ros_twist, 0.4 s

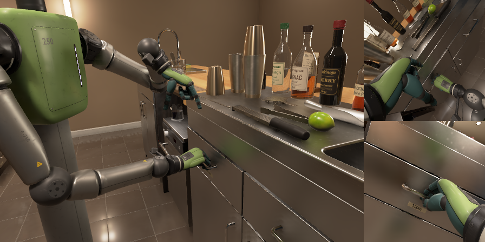R 486 230 69, 39 57 -72, 64 39 66, 0, tips 15 52 120, 21 55 124, 5 39 119, -11 44 119, -27 52 109. L 430 156 327, 0 0 -100, -100 -9 0, 72, tips 15 13 123, 15 -106 123, 6 -44 74, -10 -40 66, -21 -39 60. Camera 599 -641 528, -20 93 -30, 98 20 -6

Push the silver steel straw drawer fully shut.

right_twist: {linear: {x: 0.000, y: 0.000, z: 0.000}, angular: {x: 0.00, y: 0.00, z: 0.00}}
right_gripper: {position: 0.000}
right_thumb: {thumb_x: 0.000, thumb_y: 0.000, thumb_z: 0.000}
right_index: {index_x: 0.000, index_y: 0.000, index_z: 0.000}
right_middle: {middle_x: 0.000, middle_y: 0.000, middle_z: 0.000}
right_ring: {ring_x: 0.000, ring_y: 0.000, ring_z: 0.000}
right_little: {little_x: 0.000, little_y: 0.000, little_z: 0.000}
left_twist: {linear: {x: -0.003, y: -0.002, z: 0.001}, angular: {x: 0.00, y: 0.00, z: 0.00}}
left_gripper: {position: 0.073}
left_thumb: {thumb_x: 0.000, thumb_y: 0.000, thumb_z: 0.000}
left_index: {index_x: 0.000, index_y: 0.000, index_z: 0.000}
left_middle: {middle_x: 0.000, middle_y: 0.000, middle_z: 0.000}
left_ring: {ring_x: 0.000, ring_y: 0.000, ring_z: 0.000}
left_little: {little_x: 0.000, little_y: 0.000, little_z: 0.000}
